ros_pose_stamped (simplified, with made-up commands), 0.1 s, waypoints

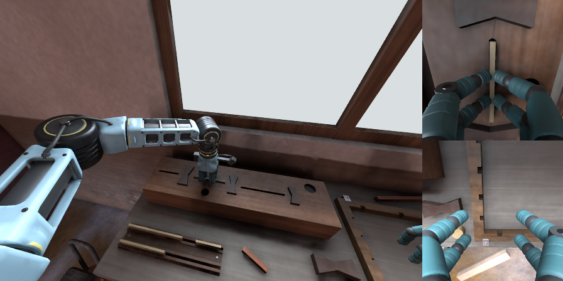R 357 -450 160, 0 1 -100, 1 -100 -1, 60, tips 19 -38 131, 19 38 131, -19 38 131, -19 -38 131. L 502 103 104, 2 -1 -100, -100 0 -2, 0, tips 19 7 130, 19 -8 130, -19 -8 130, -19 7 130. Base. Head 12 39. Camera 132 16 591, 76 16 -62, 21 -98 0
right_pose: {position: {x: 0.3567, y: -0.4505, z: 0.1596}, orientation: {x: -1.000, y: -0.004, z: -0.002, w: 0.003}}
right_gripper: {position: 0.0601}
right_thumb: {thumb_x: 0.0187, thumb_y: -0.0385, thumb_z: 0.1313}
right_index: {index_x: 0.0186, index_y: 0.0378, index_z: 0.1310}
right_middle: {middle_x: -0.0186, middle_y: 0.0379, middle_z: 0.1305}
right_ring: {ring_x: -0.0186, ring_y: -0.0385, ring_z: 0.1313}
left_pose: {position: {x: 0.5022, y: 0.1029, z: 0.1038}, orientation: {x: -0.705, y: 0.709, z: -0.009, w: 0.003}}
left_gripper: {position: 0.0000}
left_thumb: {thumb_x: 0.0186, thumb_y: 0.0071, thumb_z: 0.1298}
left_index: {index_x: 0.0186, index_y: -0.0082, index_z: 0.1303}
left_middle: {middle_x: -0.0186, middle_y: -0.0083, middle_z: 0.1298}
left_ring: {ring_x: -0.0186, ring_y: 0.0069, ring_z: 0.1297}
base: {forward: 0.0000, left: 0.0000, turn_left: 0.000}
head: {pan: 0.209, tilt: 0.677}

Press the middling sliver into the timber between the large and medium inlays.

right_pose: {position: {x: 0.3588, y: -0.4505, z: 0.1594}, orientation: {x: -1.000, y: -0.009, z: -0.001, w: -0.004}}
right_gripper: {position: 0.0604}
right_index: {index_x: 0.0186, index_y: 0.0384, index_z: 0.1306}
right_middle: {middle_x: -0.0186, middle_y: 0.0387, middle_z: 0.1303}
right_ring: {ring_x: -0.0186, ring_y: -0.0384, ring_z: 0.1314}
left_pose: {position: {x: 0.5023, y: 0.1029, z: 0.0898}, orientation: {x: -0.707, y: 0.707, z: 0.000, w: 0.000}}
left_thumb: {thumb_x: 0.0187, thumb_y: -0.0179, thumb_z: 0.1144}
left_index: {index_x: 0.0186, index_y: 0.0289, index_z: 0.1020}
left_middle: {middle_x: -0.0186, middle_y: 0.0273, middle_z: 0.1026}
left_ring: {ring_x: -0.0186, ring_y: -0.0291, ring_z: 0.1016}
base: {forward: -0.0001, left: -0.0004, turn_left: 0.000}
